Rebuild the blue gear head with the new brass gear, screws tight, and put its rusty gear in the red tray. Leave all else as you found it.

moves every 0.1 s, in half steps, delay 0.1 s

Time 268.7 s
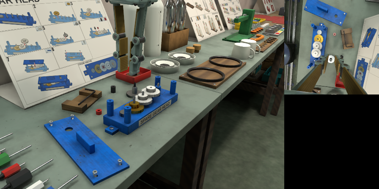C524 R495557422500600499420500560028e566383393

R519538528
R512532518
R506526508
R501512502
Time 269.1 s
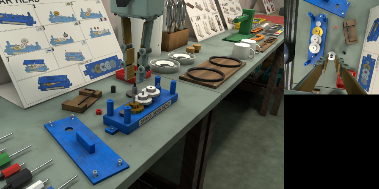C524 R498565426500600499420500560028e566388398

hold
hold
hold
hold
R500518500
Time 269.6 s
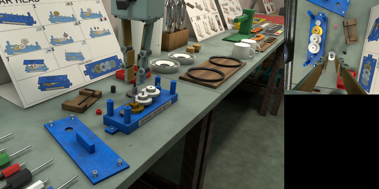C524 R498565426500600500420500560028e565388397

R500536500
R500542500
R500528500
R500512500
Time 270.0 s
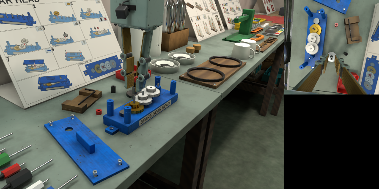C524 R498572426500600500420501560028e563393398

hold
hold
R500500500500498500480
hold
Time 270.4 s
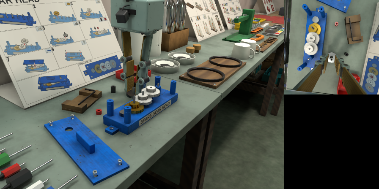C524 R498573426500600500420500560028e563394398

R500500500500500500500
hold
hold
hold
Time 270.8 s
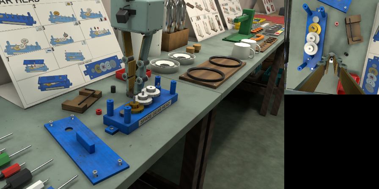C524 R498573426500600500419500559015e563394398

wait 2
R500472500
R502446499
R505426497
R508430494
